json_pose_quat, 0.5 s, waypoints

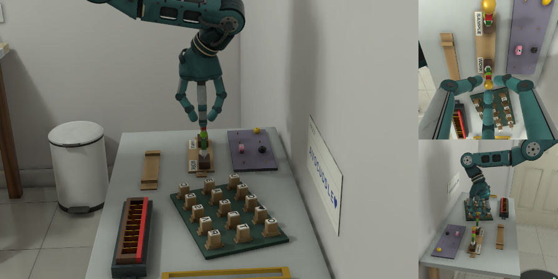R 516 76 126, 1 0 -100, 90 -43 1, 25, tips 0 -21 152, 18 10 152, -18 11 152. Base. Camera 595 -1143 601, -5 92 -40, 100 4 -3
{"arm": {"position": [0.516, 0.076, 0.126], "rotation": [0.003, 0.845, 0.534, 0.003], "gripper": 0.025, "thumb": [0.000, -0.021, 0.152], "index": [0.018, 0.010, 0.152], "middle": [-0.018, 0.011, 0.152]}, "base": [0.000, 0.000, 0.000]}

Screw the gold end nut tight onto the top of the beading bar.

{"arm": {"position": [0.516, 0.077, 0.126], "rotation": [0.002, 0.459, 0.889, 0.001], "index": [0.017, 0.010, 0.152], "middle": [-0.018, 0.010, 0.153]}}
